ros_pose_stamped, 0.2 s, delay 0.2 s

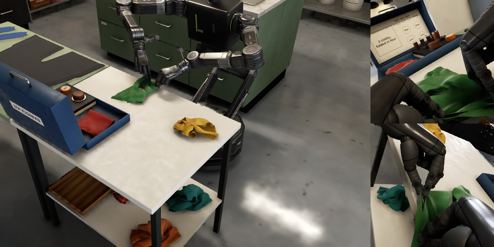R 507 -102 25, -3 14 -99, 67 73 9, 0, tips 17 43 126, 27 49 125, 7 51 127, -10 43 56, -22 42 51. L 535 1 27, 27 -41 -87, -87 28 -41, 0, tips 17 -41 125, 24 -51 126, 5 -51 126, -10 -43 55, -22 -42 51. Base. Camera 1798 1052 1044, -65 -45 -61, -59 81 3
right_pose: {position: {x: 0.5074, y: -0.1024, z: 0.0254}, orientation: {x: -0.359, y: -0.930, z: -0.061, w: 0.038}}
right_gripper: {position: 0.0000}
right_thumb: {thumb_x: 0.0169, thumb_y: 0.0426, thumb_z: 0.1257}
right_index: {index_x: 0.0271, index_y: 0.0486, index_z: 0.1251}
right_middle: {middle_x: 0.0069, middle_y: 0.0505, middle_z: 0.1274}
right_ring: {ring_x: -0.0100, ring_y: 0.0433, ring_z: 0.0557}
right_little: {little_x: -0.0218, little_y: 0.0416, little_z: 0.0507}
left_pose: {position: {x: 0.5352, y: 0.0005, z: 0.0273}, orientation: {x: 0.542, y: -0.800, z: 0.256, w: 0.002}}
left_gripper: {position: 0.0000}
left_thumb: {thumb_x: 0.0172, thumb_y: -0.0411, thumb_z: 0.1252}
left_index: {index_x: 0.0244, index_y: -0.0511, index_z: 0.1260}
left_middle: {middle_x: 0.0048, middle_y: -0.0511, middle_z: 0.1261}
left_ring: {ring_x: -0.0100, ring_y: -0.0435, ring_z: 0.0554}
left_little: {little_x: -0.0220, little_y: -0.0419, little_z: 0.0508}
base: {forward: 0.0000, left: 0.0000, turn_left: 0.000}

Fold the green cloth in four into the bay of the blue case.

right_pose: {position: {x: 0.5077, y: -0.1029, z: 0.0242}, orientation: {x: -0.383, y: -0.921, z: -0.061, w: 0.031}}
right_thumb: {thumb_x: 0.0175, thumb_y: 0.0686, thumb_z: 0.1151}
right_index: {index_x: 0.0198, index_y: 0.0368, index_z: 0.1197}
right_middle: {middle_x: 0.0047, middle_y: 0.0364, middle_z: 0.1194}
right_ring: {ring_x: -0.0104, ring_y: 0.0428, ring_z: 0.0557}
right_little: {little_x: -0.0214, little_y: 0.0414, little_z: 0.0510}
left_pose: {position: {x: 0.5356, y: 0.0013, z: 0.0270}, orientation: {x: 0.543, y: -0.800, z: 0.256, w: 0.002}}
left_thumb: {thumb_x: 0.0176, thumb_y: -0.0645, thumb_z: 0.1150}
left_index: {index_x: 0.0198, index_y: -0.0367, index_z: 0.1200}
left_middle: {middle_x: 0.0049, middle_y: -0.0396, middle_z: 0.1194}
left_ring: {ring_x: -0.0101, ring_y: -0.0437, ring_z: 0.0551}
left_little: {little_x: -0.0213, little_y: -0.0411, little_z: 0.0515}
